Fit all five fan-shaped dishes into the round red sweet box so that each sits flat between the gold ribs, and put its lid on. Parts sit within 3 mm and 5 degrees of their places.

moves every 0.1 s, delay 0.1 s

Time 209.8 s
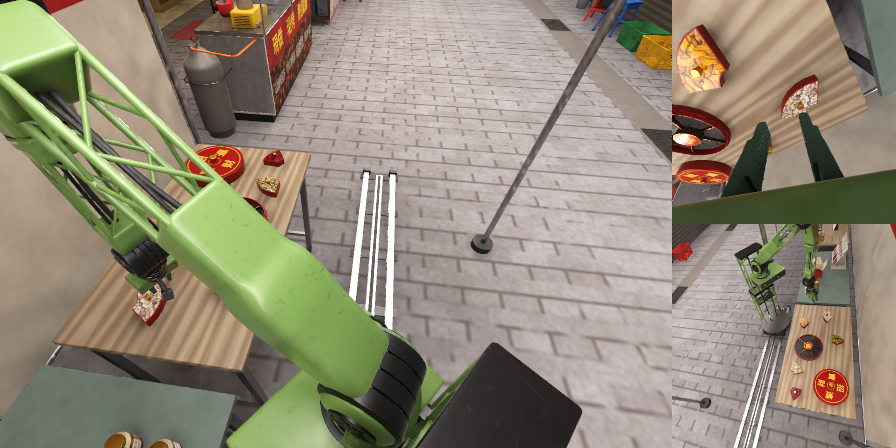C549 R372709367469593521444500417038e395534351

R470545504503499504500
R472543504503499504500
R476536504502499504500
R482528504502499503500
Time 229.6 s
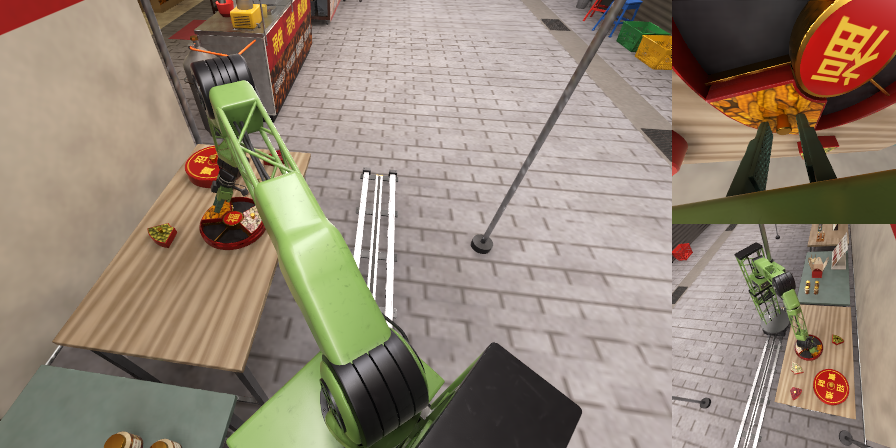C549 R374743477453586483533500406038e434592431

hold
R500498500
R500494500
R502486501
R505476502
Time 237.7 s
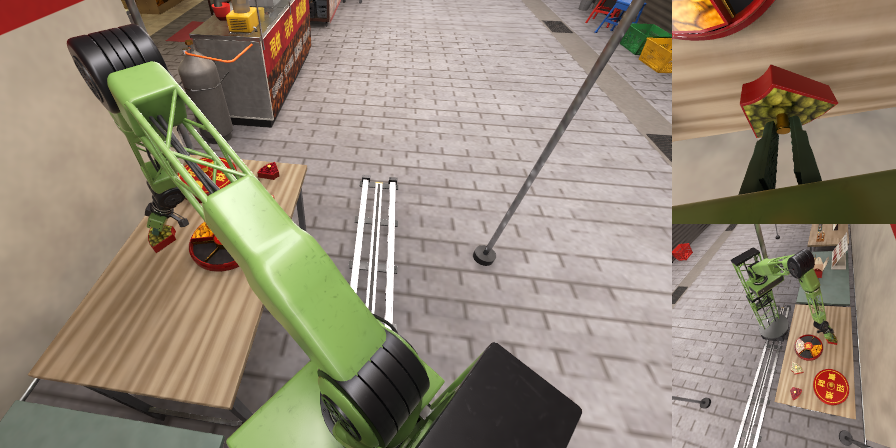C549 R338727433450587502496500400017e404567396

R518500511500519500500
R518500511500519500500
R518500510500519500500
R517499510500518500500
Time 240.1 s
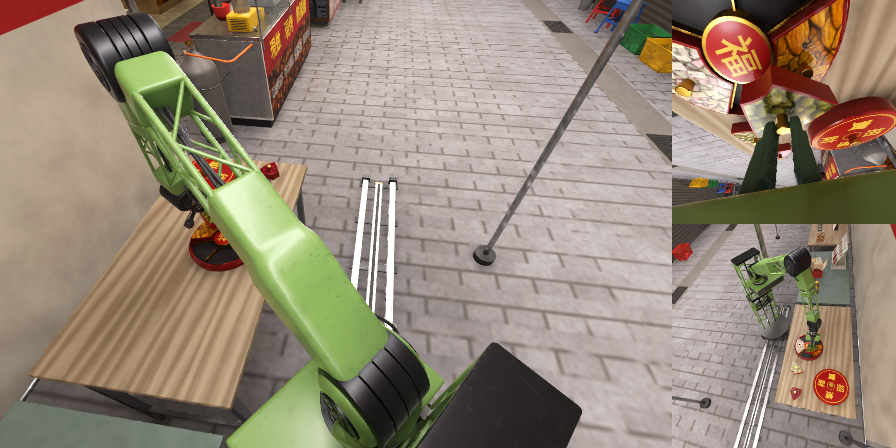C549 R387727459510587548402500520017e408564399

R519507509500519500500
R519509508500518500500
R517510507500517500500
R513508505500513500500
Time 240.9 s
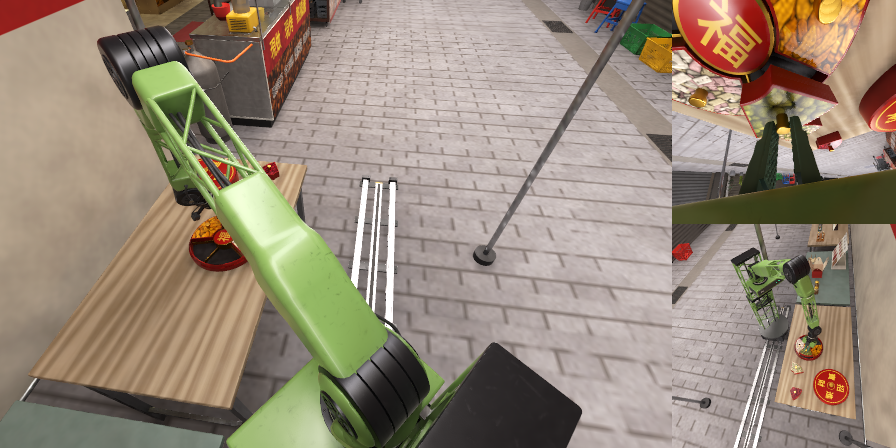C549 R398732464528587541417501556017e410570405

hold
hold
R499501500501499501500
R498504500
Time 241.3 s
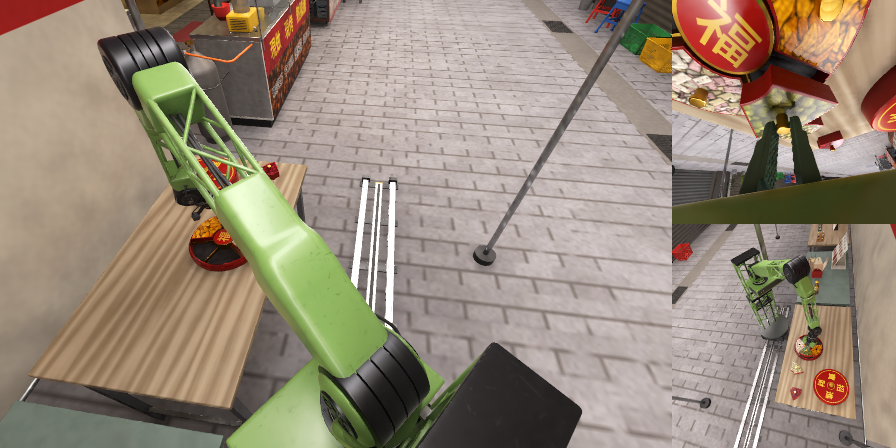C549 R399732464529587541417501556017e410571405

R499509500
R499514501
R500517501
R500516500
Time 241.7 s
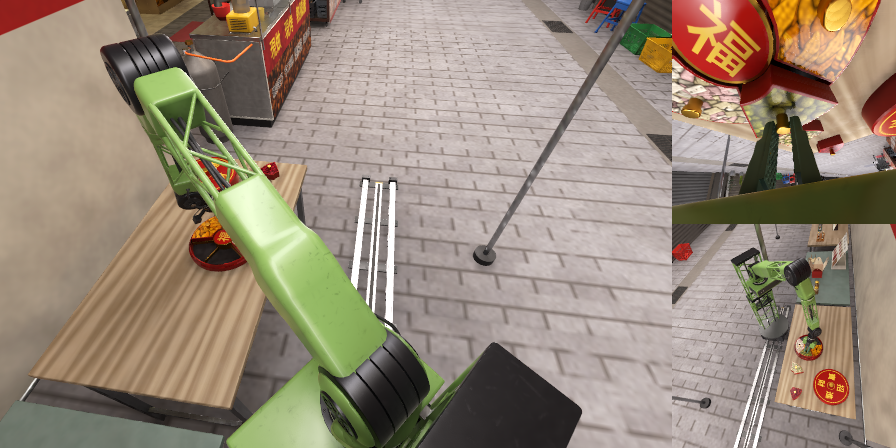C549 R398737464528587541417500556017e409574405

R500514500
R499511500
R499507500
hold
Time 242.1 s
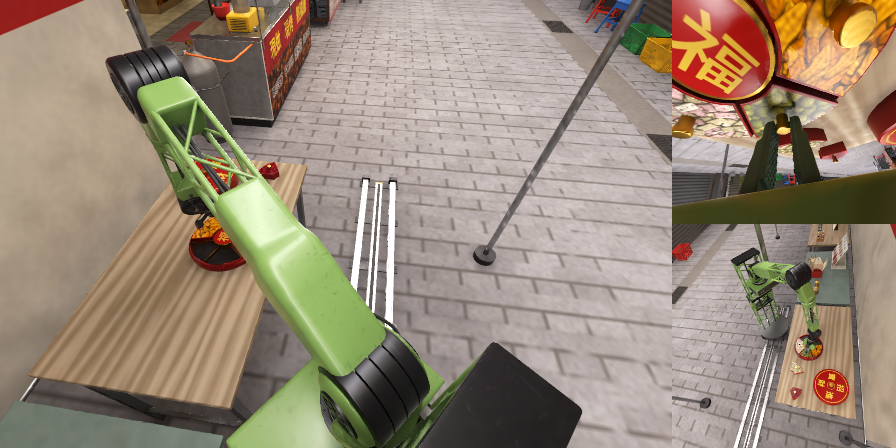C549 R398743464529586541417500556017e407579407

hold
R500500500
hold
hold
R500500500500500500522
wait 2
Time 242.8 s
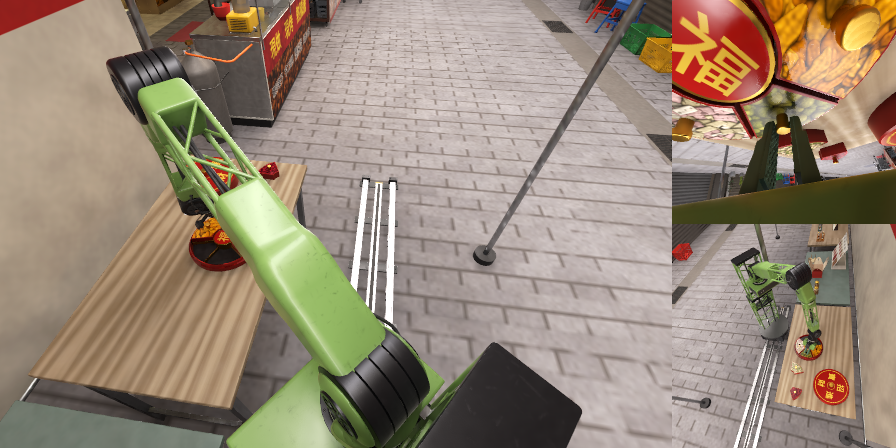C549 R398743465528587541417500556018e407580407

hold
hold
hold
R500496500
R500491500
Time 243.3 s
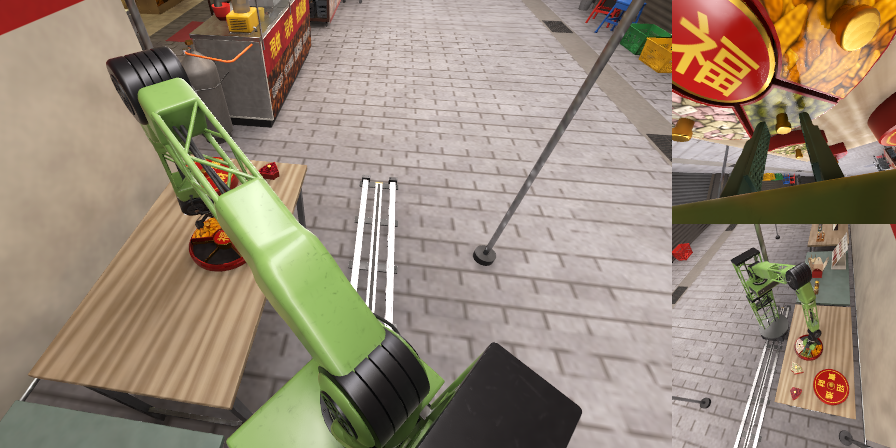C549 R398743464528587541417500556039e407579407

R500485500
R501483503
R503484513
R506488524
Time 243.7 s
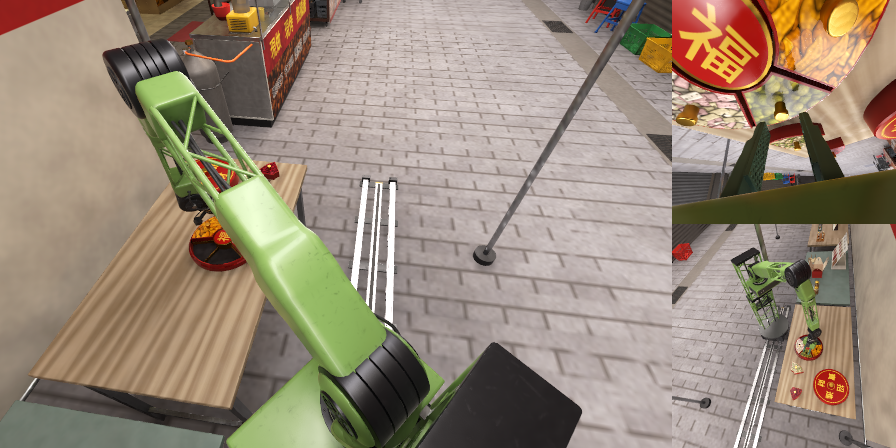C549 R398737466528587541417500556039e410574407

R509493539501501500500
R510497549
R511500554
R512500555501500499500
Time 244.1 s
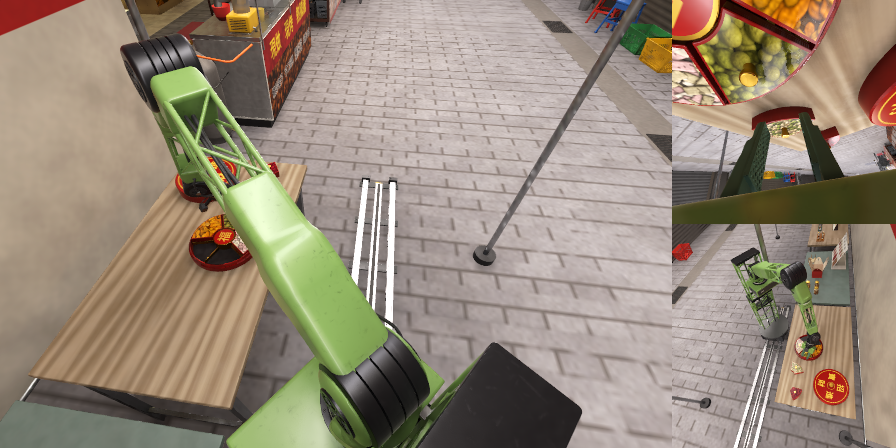C549 R402734483529586542418500557039e418578415

R513500556
R512500556
R512500555501501500500
R512500555
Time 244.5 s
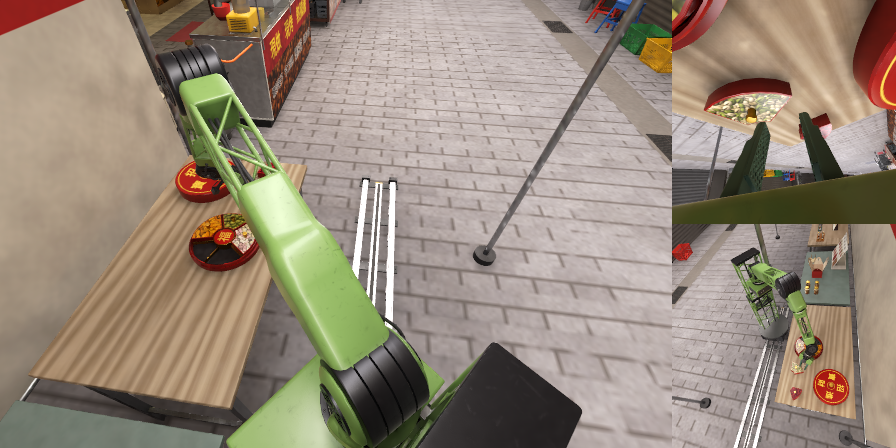C549 R407734507530586542418500558039e426587425

R512503554
R512505553502500500500
R509505544
R507504534501500499500
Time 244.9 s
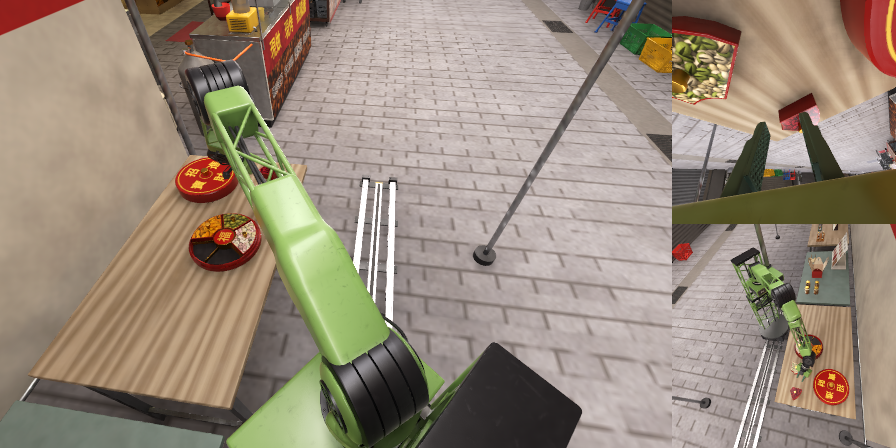C549 R413735529531585542419500559039e433599433

R504502520
R502501509501500500500
R500500503
R500500501
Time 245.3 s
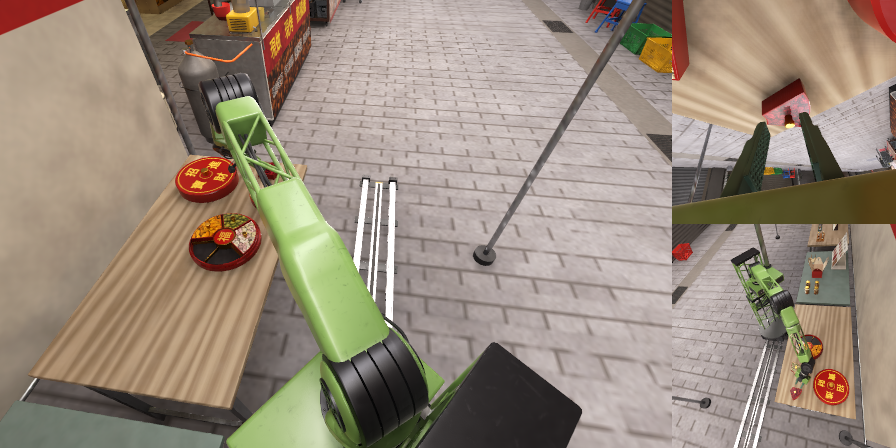C549 R414736537531585543419500559039e434603435

hold
hold
hold
R503502505
R506505510
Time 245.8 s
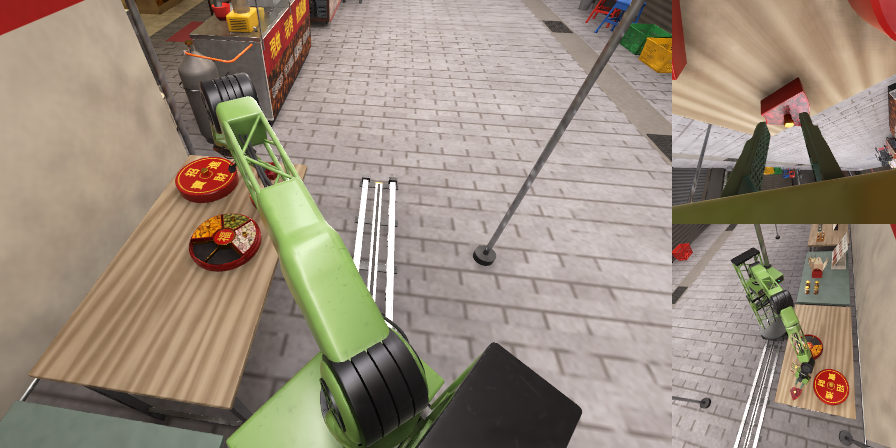C549 R414736537531585543419500559039e434604435

R512511518
R514515522
R514518521
R512515517
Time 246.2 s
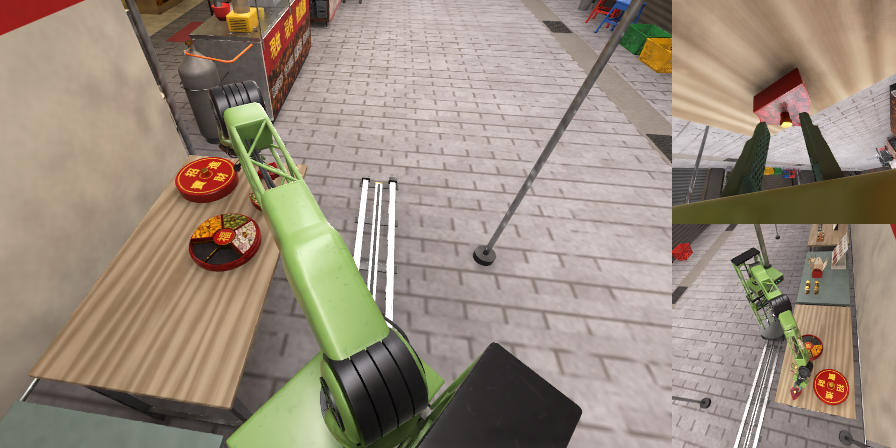C549 R419741545531585543419500559039e439613439

R507510509
R503505504
R500502500
R500501500
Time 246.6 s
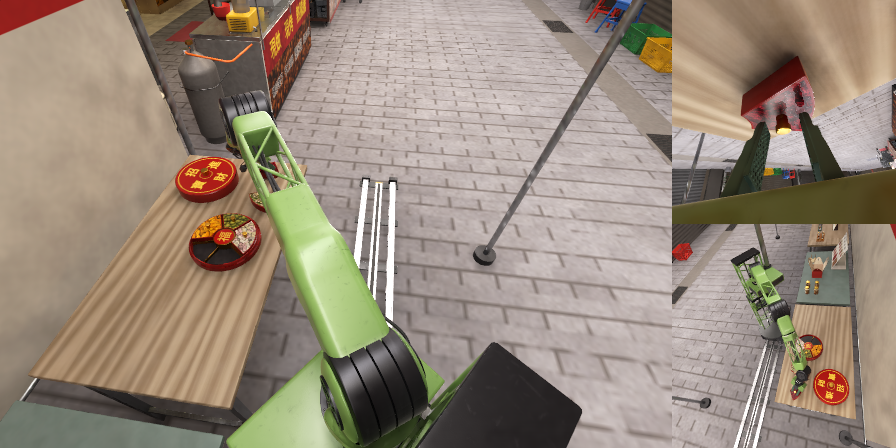C549 R422745549531585543419500559039e440617441

hold
R500500500500501500461
hold
hold
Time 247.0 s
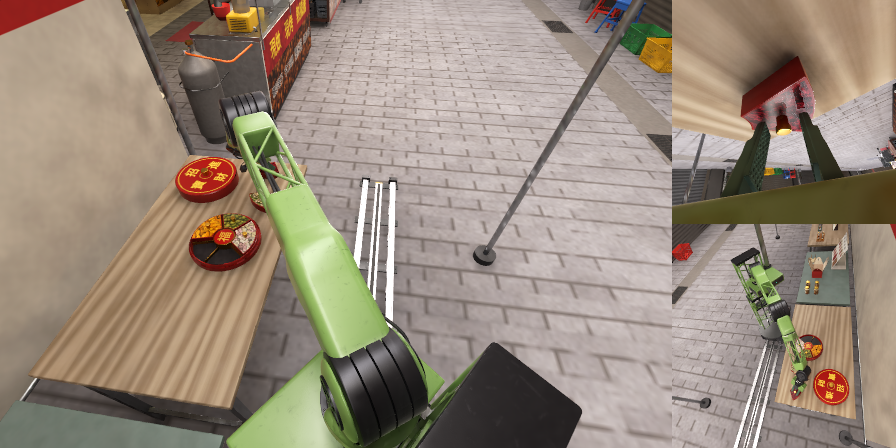C549 R422745549531585543419500559029e440618441

hold
hold
hold
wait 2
R498495497500498500500
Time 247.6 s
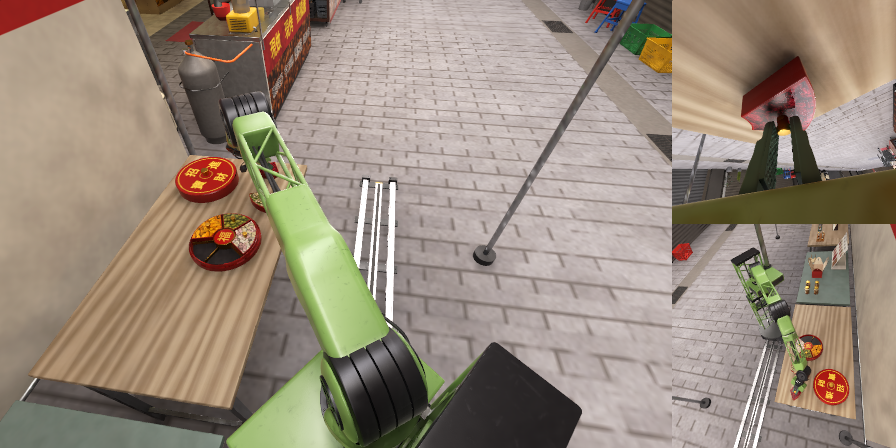C549 R422745549531585543419500559017e440618441

R496489491500497500500
R491481480500494500500
R487475470500490500500
R484471461500487500500
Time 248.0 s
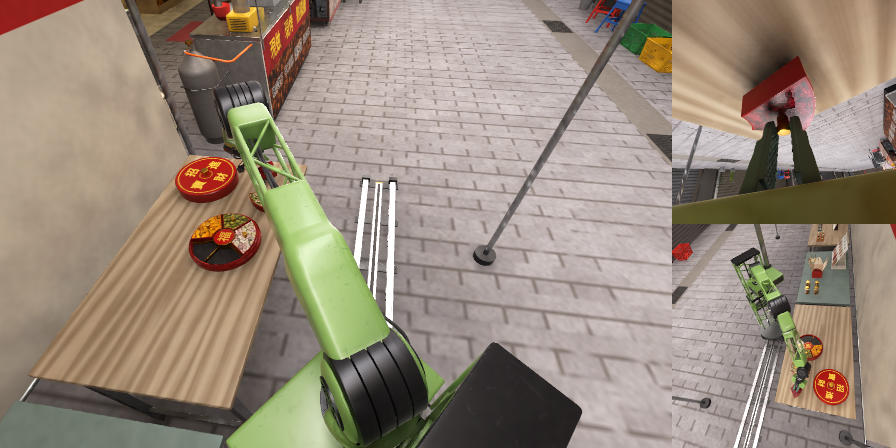C549 R419740543528585545415500553017e439610439

R483471457499486500500
R481476456499486500500
R481481456499485500500
R482489456499485500500
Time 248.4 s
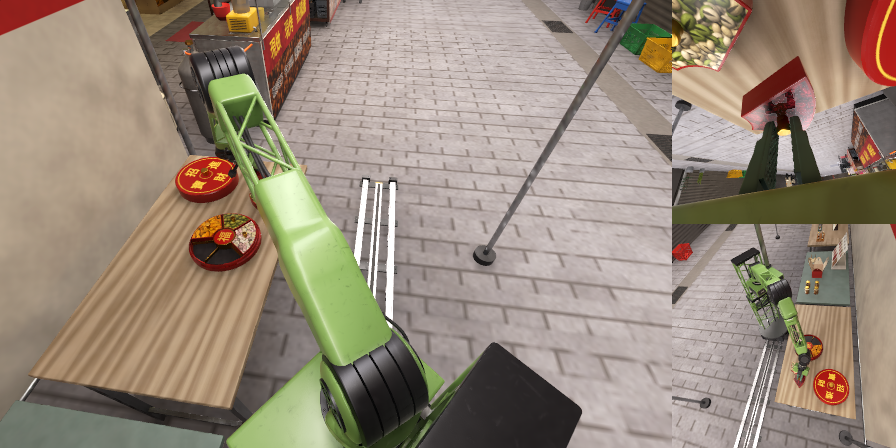C549 R411728522517585551405500531017e435583428

R481495456500486500500
R481500457500486500500
R482500457499486500500
R483500457499486500500
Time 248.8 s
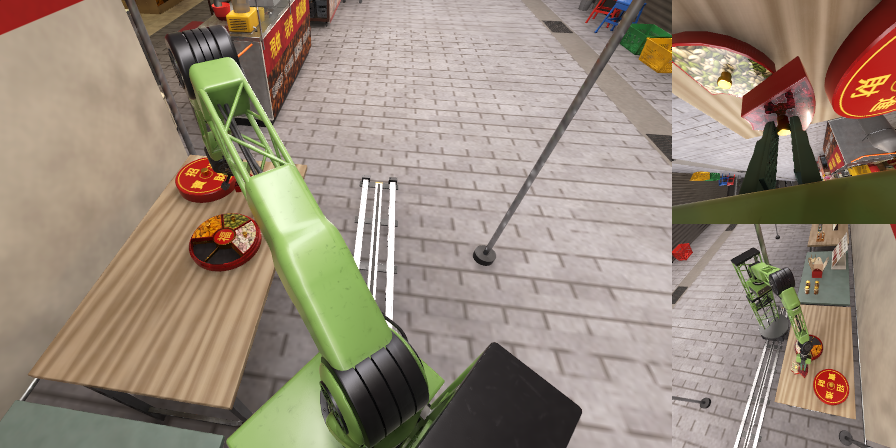C549 R404727506507584553401500513017e431575422

R482500458500486500500
R482500458500486500500
R482500458500486500500
R482499457500486500500
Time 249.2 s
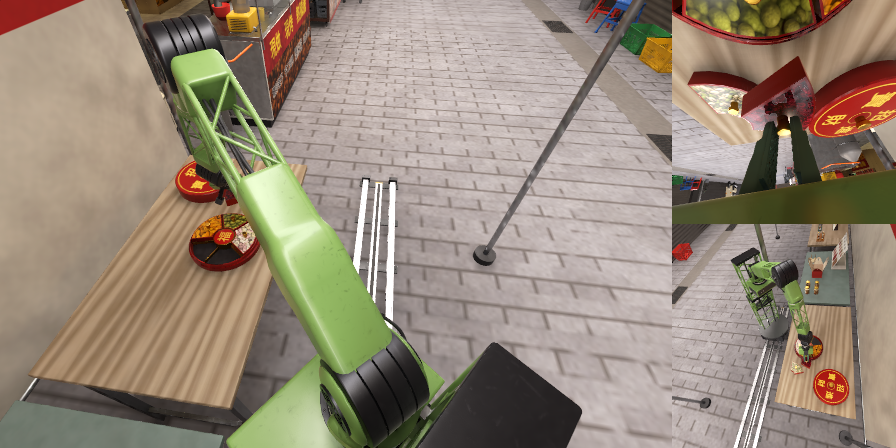C549 R395726485495584553400500490017e425566414

R481500456499485500500
R481500456499485500500
R481500456500485500500
R481500456500485500500
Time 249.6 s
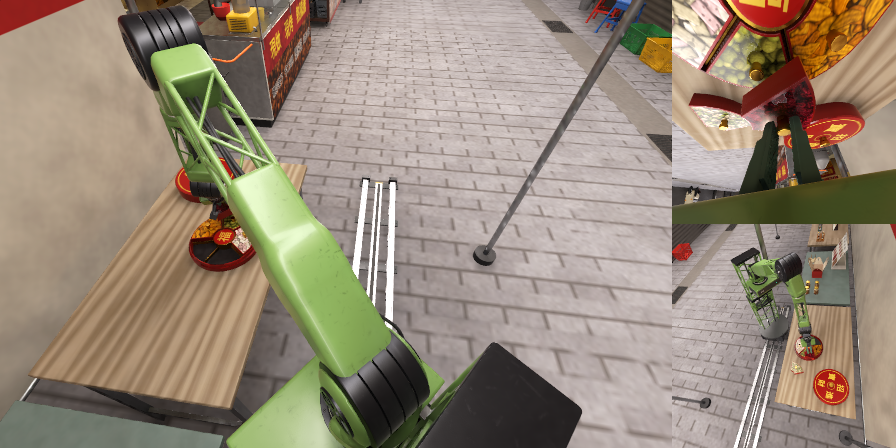C549 R388726469485585551404500471017e420563409

R481500455500485500500
R481500455500485500500
R481501455499485500500
R482504457499486501500
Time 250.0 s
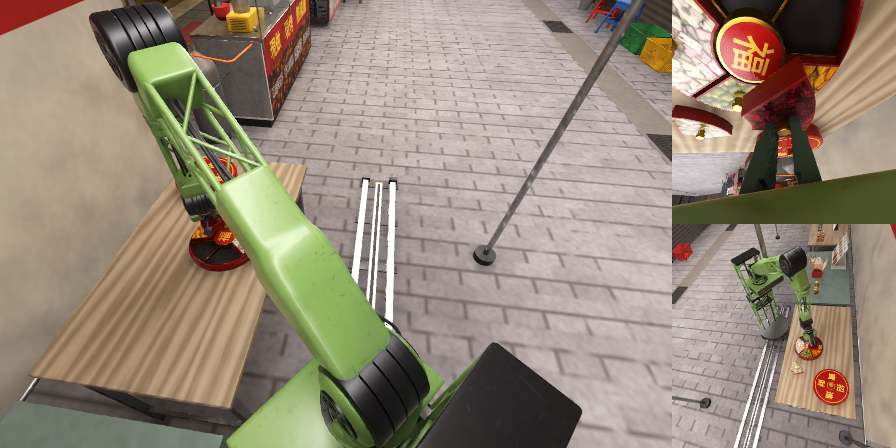C549 R379726447473585546414500448017e412560400

R484507460500487501500
R487510469500490500500
R491510479500493500500
R495508488500496500500
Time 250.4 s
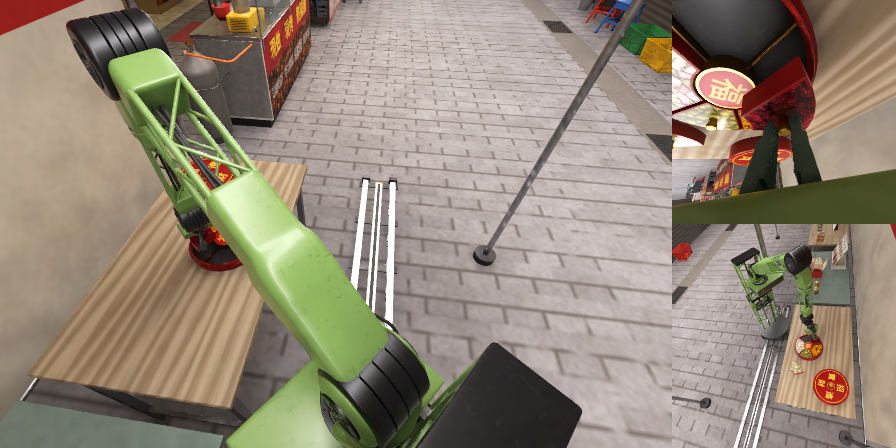C549 R373730433466584541423500436017e406562396

R498506495500498500500
hold
R500501501
hold
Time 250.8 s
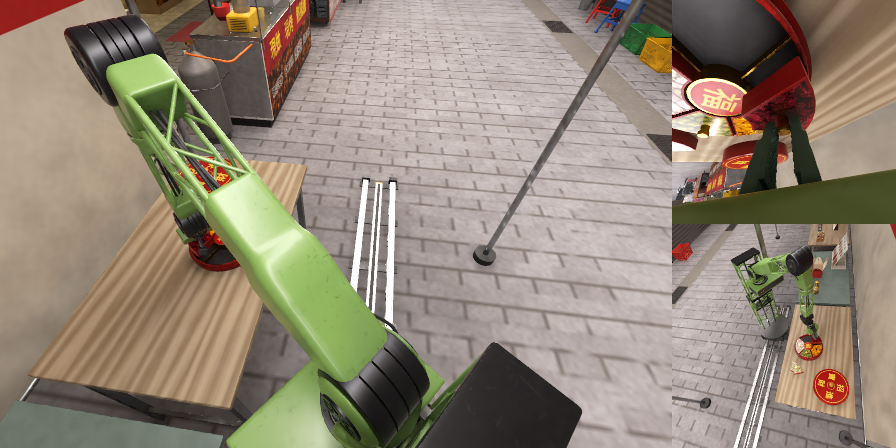C549 R373732432465584540424500435017e405563396

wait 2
R501501500
R501504500
R500510500
R500515500500501500500
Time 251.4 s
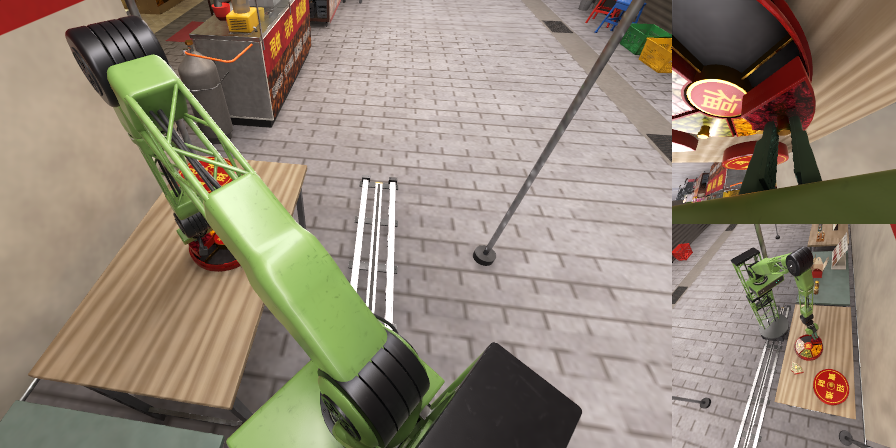C549 R373733432465584540424500435017e405564396

R500518500
R500518500
R499514500
R500511500
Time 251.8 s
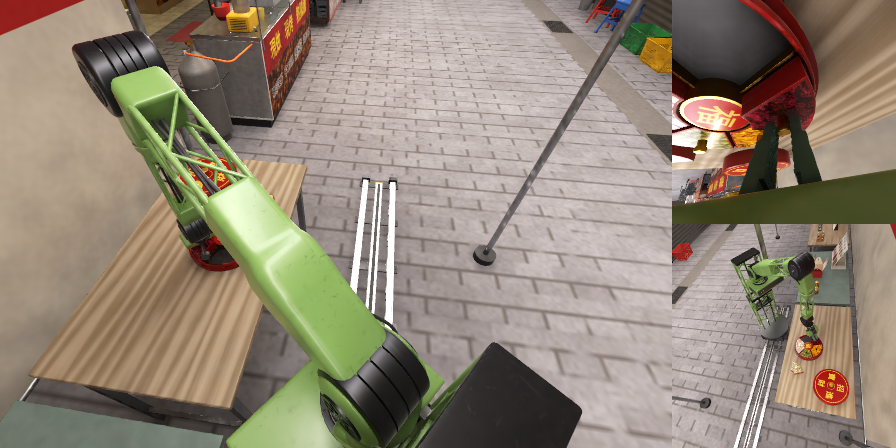C549 R373740432465585541424500435017e403571398

R500507500
R500503500
hold
hold
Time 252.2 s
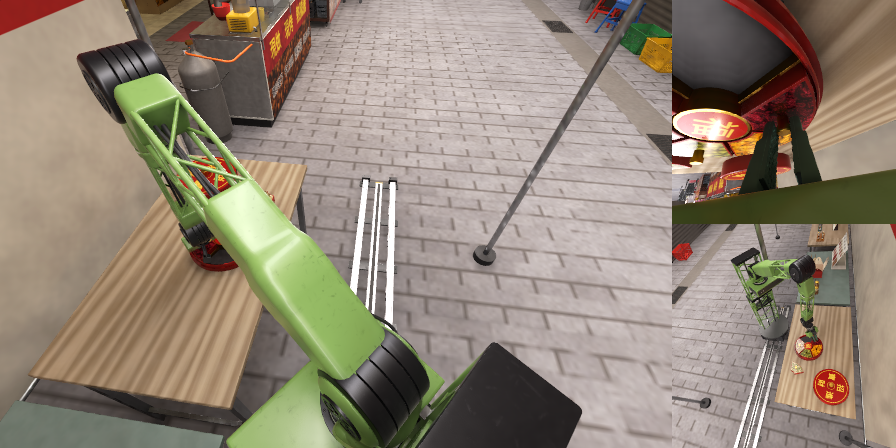C549 R373743432465585541424500435017e402574399

R500500500
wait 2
R500497500
R500493500
R500488500
R500484500
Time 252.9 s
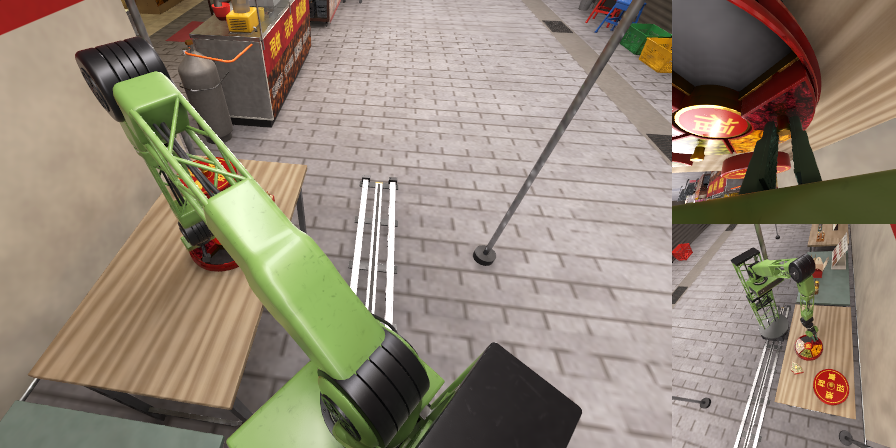C549 R373740432465584541424500435017e402572398

R500482500
R500483500
R500486500
R500491500
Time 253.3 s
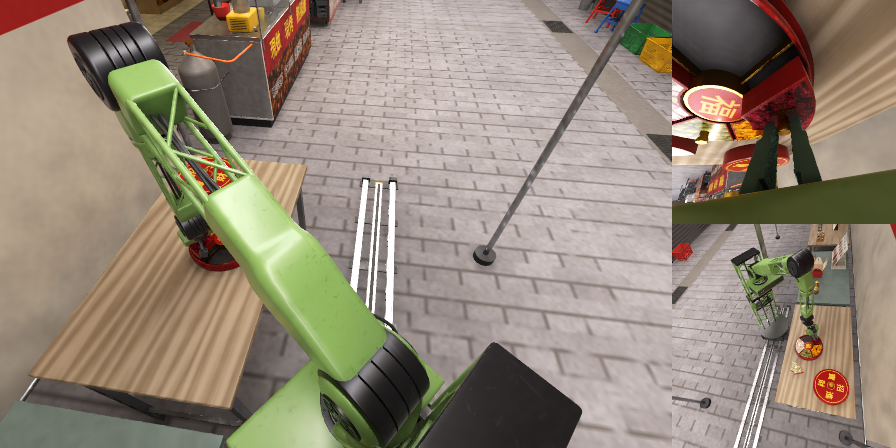C549 R373733432465584541424500435017e405565396

R500496500
hold
hold
R500501500
R500504500
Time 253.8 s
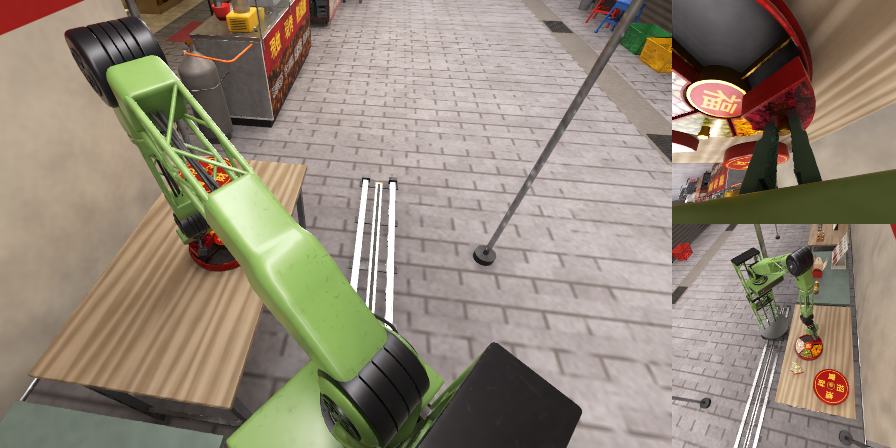C549 R373733432465585541424500435017e405564396

R500509500
R500513500
R500516500
R500516500
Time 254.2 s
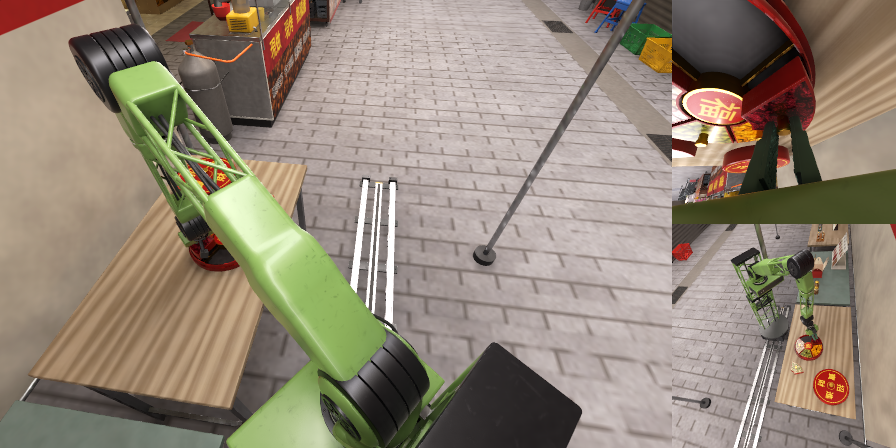C549 R373737432465585541424500435017e404567397

R500514500
R500511500
R500507500
hold
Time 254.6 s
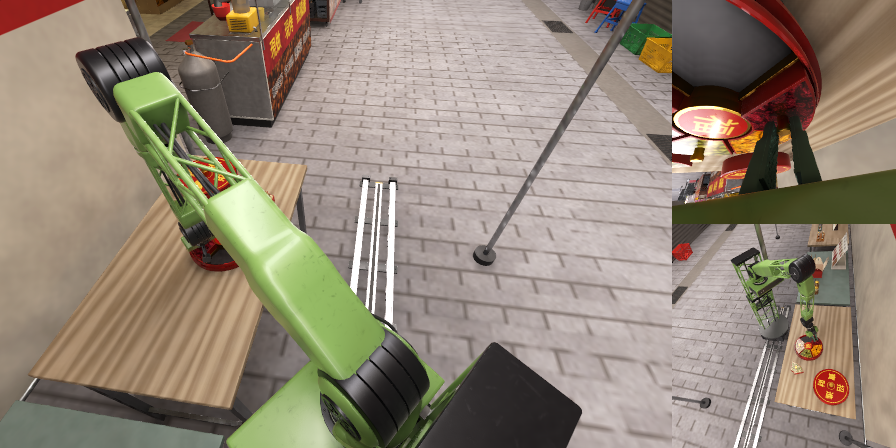C549 R373743432465585541424500435017e402574399

hold
hold
R500500500
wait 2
R500497500
R500493500
R501487500
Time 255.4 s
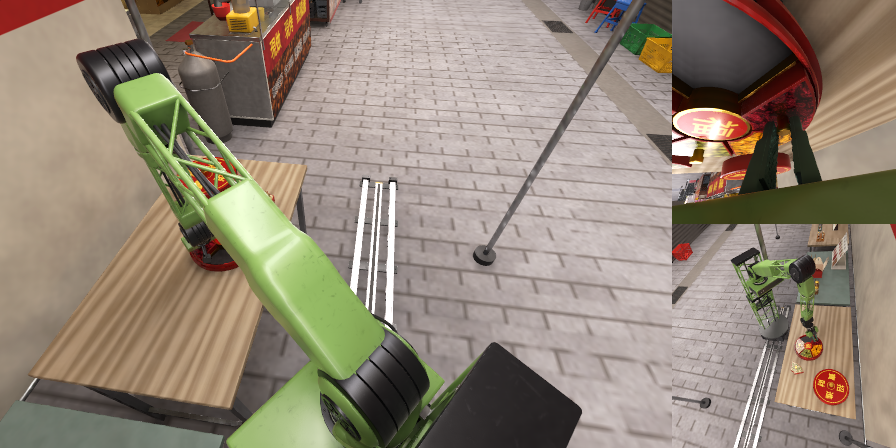C549 R373743432465585541424500435017e402574399

R501484500
R500483500
R499483500
R500486500
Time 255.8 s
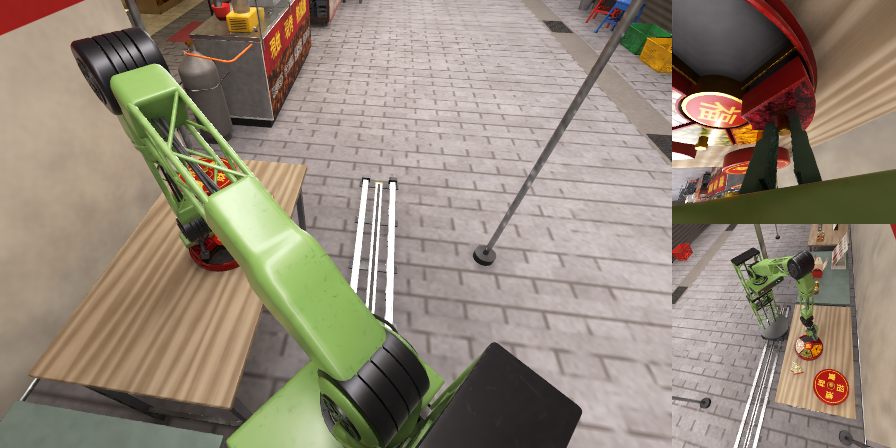C549 R373737432465585541424500435017e404568397

R501490500
R500496500
hold
hold
